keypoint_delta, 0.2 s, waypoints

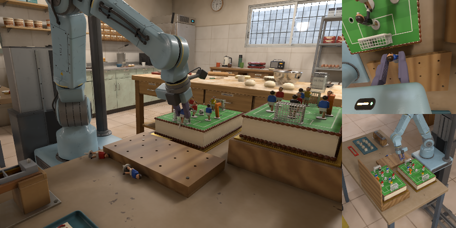R 47 173 634, 27 90 34, 77 1 -64, 22. Base. Camera 286, 0 27 96, 100 -1 0

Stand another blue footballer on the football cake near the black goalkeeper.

R502432546489505489473509501 B500500500
